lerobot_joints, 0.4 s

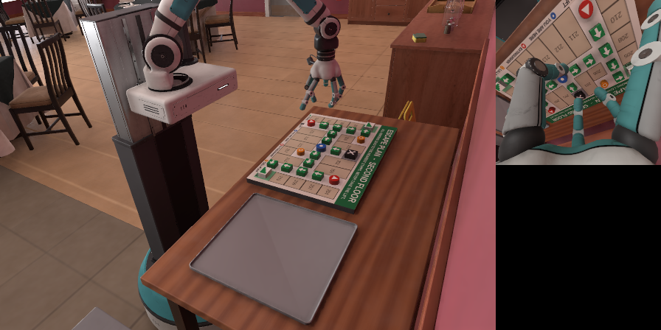R joints -47 31 106 0 42 40, 419 383 172, 1 0 -100, 99 13 1, 60, tips 0 -38 147, 113 -37 129, 22 30 146, -22 31 147, -112 -36 129. Torso joints 746. Base. Camera 956 -676 689, -55 63 -55, 78 61 -9
{"j1.pos": -46.9, "j2.pos": 31.3, "j3.pos": 105.8, "j4.pos": -0.3, "j5.pos": 42.4, "j6.pos": 39.7, "grip.pos": 38, "thumb_x.pos": 0.0, "thumb_y.pos": -38.1, "thumb_z.pos": 146.7, "index_x.pos": 113.1, "index_y.pos": -37.1, "index_z.pos": 128.7, "middle_x.pos": 22.2, "middle_y.pos": 30.4, "middle_z.pos": 146.4, "ring_x.pos": -22.4, "ring_y.pos": 30.6, "ring_z.pos": 146.8, "little_x.pos": -112.5, "little_y.pos": -36.4, "little_z.pos": 128.9, "t1.pos": 746.3, "forward.pos": 0.0, "left.pos": 0.0, "turn_left.pos": 0.0}

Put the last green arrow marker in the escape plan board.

{"done": true}
